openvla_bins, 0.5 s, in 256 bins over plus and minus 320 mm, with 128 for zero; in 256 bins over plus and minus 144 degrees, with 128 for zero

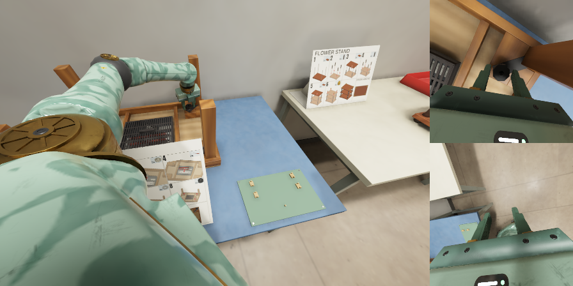R 582 182 93, 18 55 81, 22 78 -58, 45. L -143 -204 786, -11 44 89, 88 -36 29, 45. Base. Head 48 50. Camera 545, 0 -64 -77

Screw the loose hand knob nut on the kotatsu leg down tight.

128 128 128 128 128 128 105 127 128 128 128 152 157 66 128 128 128 128 128
